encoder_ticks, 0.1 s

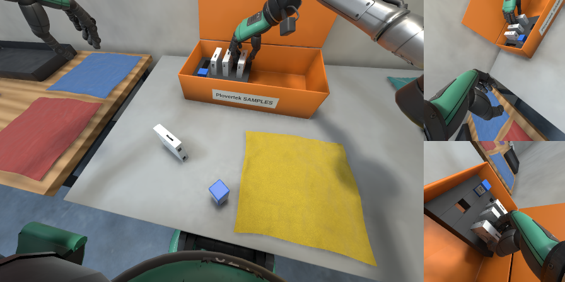R joints 103 11 -78 47 104 -64 -62, 697 25 79, 25 0 -97, 3 100 1, 22, tips 15 30 124, 21 68 125, 3 67 125, -12 67 121, -28 66 109. L joints 90 96 -47 119 93 -76 -4, 471 390 209, 11 23 -97, -91 42 0, 45, tips 14 -16 124, 21 -77 125, 4 -77 125, -12 -77 122, -28 -79 109. Torso joints 140. Base. Head 12 44. Camera 190 17 359, 49 15 -86, 20 -98 -6
3218,2170,1160,2586,3230,1317,1347,22,15,30,124,21,68,125,3,67,125,-12,67,121,-28,66,109,3071,3140,1513,3404,3101,1185,2005,45,14,-16,124,21,-77,125,4,-77,125,-12,-77,122,-28,-79,109,140,0,0,2048,2186,2548

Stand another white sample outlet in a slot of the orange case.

3225,2166,1163,2582,3230,1310,1349,23,15,30,124,21,66,125,3,70,125,-12,67,121,-28,67,109,3070,3140,1513,3404,3101,1186,2004,46,15,-16,124,21,-77,125,4,-76,125,-12,-77,122,-28,-79,109,140,0,0,2048,2186,2548
